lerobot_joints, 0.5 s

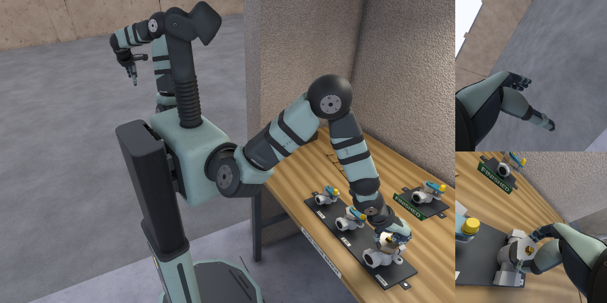R joints 151 21 -42 126 -12 17 -10, 390 -476 92, 0 0 -100, 83 -55 0, 45, tips 13 8 104, 20 65 106, 6 66 105, -8 37 46. L joints 167 10 -115 111 -43 -23 -7, 76 630 319, 0 3 -100, -31 -95 -2, 81, tips 13 10 103, 18 -89 104, 3 -89 105, -11 -90 102. Torso joints 719. Base. Camera -239 -703 810, 41 70 -58, 84 -54 -7
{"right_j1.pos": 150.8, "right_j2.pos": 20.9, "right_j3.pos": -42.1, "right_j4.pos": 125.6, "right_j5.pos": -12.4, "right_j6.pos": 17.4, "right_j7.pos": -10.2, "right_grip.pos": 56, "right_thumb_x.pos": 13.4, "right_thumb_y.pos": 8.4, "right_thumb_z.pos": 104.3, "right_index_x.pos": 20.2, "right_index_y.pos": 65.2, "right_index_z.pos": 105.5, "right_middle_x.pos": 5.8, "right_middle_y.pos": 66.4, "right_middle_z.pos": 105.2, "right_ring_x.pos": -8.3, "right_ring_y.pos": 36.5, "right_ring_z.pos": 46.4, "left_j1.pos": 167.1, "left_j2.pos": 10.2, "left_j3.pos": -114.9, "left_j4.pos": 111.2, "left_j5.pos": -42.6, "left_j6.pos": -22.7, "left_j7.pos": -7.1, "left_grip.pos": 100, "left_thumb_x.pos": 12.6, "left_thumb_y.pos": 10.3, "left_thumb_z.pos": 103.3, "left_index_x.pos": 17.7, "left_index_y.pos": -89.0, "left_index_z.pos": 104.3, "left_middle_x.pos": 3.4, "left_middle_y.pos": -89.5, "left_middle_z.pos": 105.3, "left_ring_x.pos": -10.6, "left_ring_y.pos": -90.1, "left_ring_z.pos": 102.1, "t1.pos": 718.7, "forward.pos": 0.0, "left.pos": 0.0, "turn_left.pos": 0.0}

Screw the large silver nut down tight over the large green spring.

{"right_j1.pos": 140.7, "right_j2.pos": 8.7, "right_j3.pos": -21.7, "right_j4.pos": 118.1, "right_j5.pos": 28.1, "right_j6.pos": -8.0, "right_j7.pos": 64.0, "right_grip.pos": 37, "right_thumb_x.pos": 16.4, "right_thumb_y.pos": 46.2, "right_thumb_z.pos": 93.2, "right_index_x.pos": 17.4, "right_index_y.pos": 42.7, "right_index_z.pos": 99.7, "right_middle_x.pos": 4.8, "right_middle_y.pos": 43.9, "right_middle_z.pos": 97.6, "right_ring_x.pos": -8.3, "right_ring_y.pos": 36.6, "right_ring_z.pos": 46.3, "left_j1.pos": 167.4, "left_j2.pos": 10.3, "left_j3.pos": -115.1, "left_j4.pos": 110.9, "left_j5.pos": -42.7, "left_j6.pos": -22.8, "left_j7.pos": -7.3, "left_grip.pos": 100, "left_thumb_x.pos": 12.6, "left_thumb_y.pos": 10.3, "left_thumb_z.pos": 103.3, "left_index_x.pos": 17.8, "left_index_y.pos": -89.0, "left_index_z.pos": 104.3, "left_middle_x.pos": 3.4, "left_middle_y.pos": -89.5, "left_middle_z.pos": 105.3, "left_ring_x.pos": -10.6, "left_ring_y.pos": -90.1, "left_ring_z.pos": 102.1, "t1.pos": 718.5, "forward.pos": -0.1, "left.pos": -0.1, "turn_left.pos": 0.0}
